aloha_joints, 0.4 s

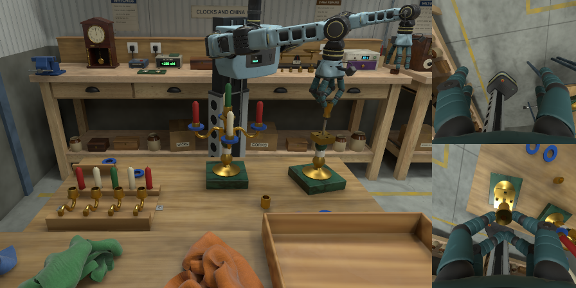R joints 100 21 -88 43 -86 101 -55, 618 -219 294, -2 1 -100, -21 -98 -1, 20, tips 18 -19 130, 19 18 130, -19 6 126, -19 -4 126. L joints 119 55 -113 57 -77 100 -47, 534 473 331, 0 0 -100, 69 -73 0, 112, tips 19 66 131, 19 -66 131, -19 -66 131, -19 66 131. Torso joints 685. Base. Camera 1147 -1086 574, -71 57 -42, 62 79 1
[2.085, 0.952, -1.970, 0.989, -1.347, 1.749, -0.814, 1.00, 0.019, 0.066, 0.131, 0.019, -0.066, 0.131, -0.019, -0.066, 0.131, -0.019, 0.066, 0.131, 1.746, 0.373, -1.541, 0.756, -1.509, 1.761, -0.964, 0.18, 0.018, -0.019, 0.130, 0.019, 0.018, 0.130, -0.019, 0.006, 0.126, -0.019, -0.004, 0.126, 0.685, 0.000, 0.000, 0.000]

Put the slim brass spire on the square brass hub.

[2.084, 0.952, -1.970, 0.988, -1.347, 1.749, -0.815, 1.00, 0.019, 0.066, 0.131, 0.019, -0.066, 0.131, -0.019, -0.066, 0.131, -0.019, 0.066, 0.131, 1.737, 0.385, -1.542, 0.779, -1.511, 1.750, -0.955, 0.05, 0.018, 0.003, 0.121, 0.018, -0.017, 0.110, -0.019, -0.013, 0.114, -0.019, 0.014, 0.115, 0.685, 0.000, 0.000, 0.000]
